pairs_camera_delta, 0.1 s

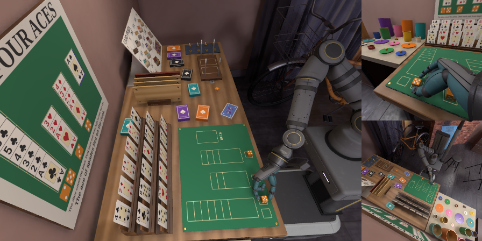R 284 258 648, 6 99 10, -100 6 1, 17, tips 12 19 105, 13 59 105, 6 37 62. Base. Camera 1524, -4 -64 -77

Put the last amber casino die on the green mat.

position x=-4 y=-30 z=+1 rotation rx=+1.6 ry=+0.8 rz=+1.2 grip=+2 thumb thumb_x=+0 thumb_y=-2 thumb_z=+0 index index_x=+0 index_y=+3 index_z=+0 middle middle_x=+0 middle_y=+0 middle_z=-1
